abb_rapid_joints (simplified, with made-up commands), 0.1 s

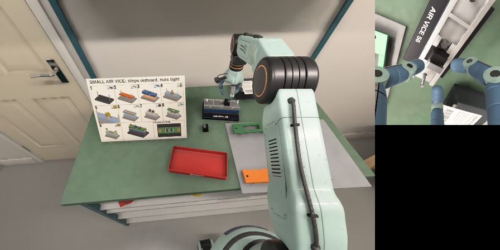R joints 5 53 53 0 70 4, 659 -61 136, -1 0 -100, 99 -16 -1, 41, tips 0 -28 146, 25 14 146, -25 14 146. Torso joints 315. Base. Head -5 52. Camera 44 204 700, 61 -5 -79, -9 -100 0
MoveAbsJ [5.3,53.1,52.6,0.4,70.3,3.6], v10, fine, tool0;
g_MoveTo 40.7;
Set_thumb [0.0,-28.1,146.0];
Set_index [24.8,14.1,146.2];
Set_middle [-24.8,13.9,146.5];
Set_torso [314.9];
Set_base [0.0,0.0,0.0];
Set_head [-5.1,52.0];

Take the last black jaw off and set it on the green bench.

MoveAbsJ [5.3,53.1,52.8,0.4,70.0,3.6], v10, fine, tool0;
g_MoveTo 40.4;
Set_thumb [0.0,-28.2,146.0];
Set_index [24.3,14.1,146.2];
Set_middle [-24.4,13.3,146.4];
Set_base [0.0,-0.1,0.0];
